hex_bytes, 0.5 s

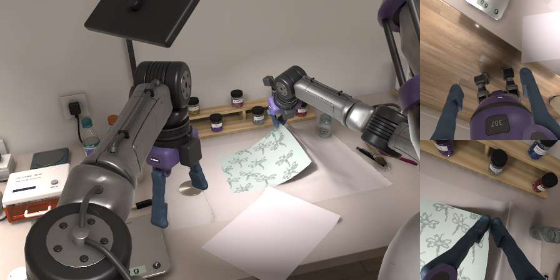R 151 672 1292, -10 83 55, 96 -6 26, 1. L -91 471 647, 0 100 0, 55 0 84, 100. Camera 1519, -4 49 87, 100 9 0

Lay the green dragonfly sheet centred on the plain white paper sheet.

8DC7EF64C87686085AFF0800800800800800800000
